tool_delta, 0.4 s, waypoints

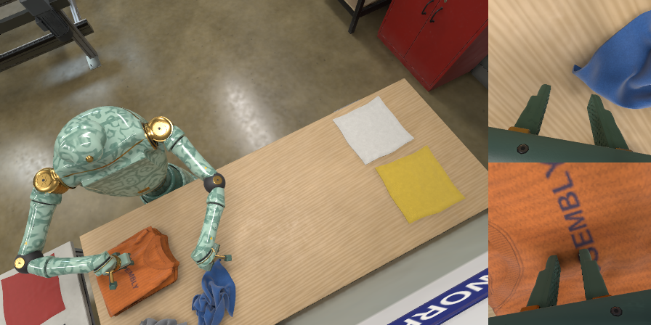R -643 1277 15, 0 100 -1, -90 0 -43, 25. L -253 1287 48, 1 100 1, -34 1 -94, 46. Base. Camera 2189, -9 93 36, 100 9 0

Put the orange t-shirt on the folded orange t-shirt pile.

R499500527500500500500 L507516535500500489500 B500500500
